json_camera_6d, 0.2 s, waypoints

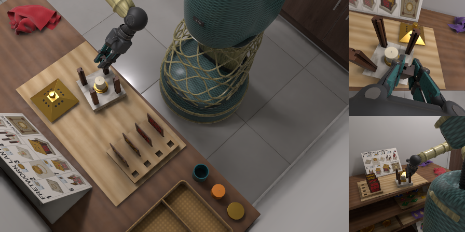R -281 -214 1567, -61 60 51, -53 -79 30, 19. Camera 1506, 6 -38 -92
{"arm": {"position": [-0.281, -0.214, 1.567], "rotation": [-0.587, 0.090, -0.805, -0.532, -0.792, 0.300], "gripper": 0.019}}

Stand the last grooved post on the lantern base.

{"arm": {"position": [-0.280, -0.213, 1.570], "rotation": [-0.587, 0.090, -0.805, -0.532, -0.792, 0.300], "gripper": 0.009}}
